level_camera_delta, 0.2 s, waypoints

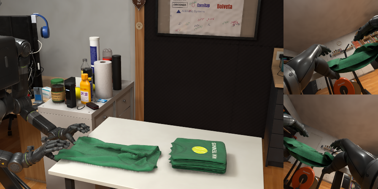R -351 716 1283, 96 29 3, 29 -95 -10, 90, tips 15 -6 125, 21 99 126, 4 99 126, -13 99 122, -28 99 105. L -297 715 1414, 73 29 -61, -29 95 10, 90, tips 14 6 125, 21 -99 125, 4 -99 126, -13 -99 122, -28 -100 105. Base. Camera 1531, 0 32 95, 100 0 0

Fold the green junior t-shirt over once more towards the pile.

R491490503500500500499t500500500i500499500m500500500r500500500l500500500 L487490505500500500499t500499500i500501500m500500500r500500500l500500500 B500500500
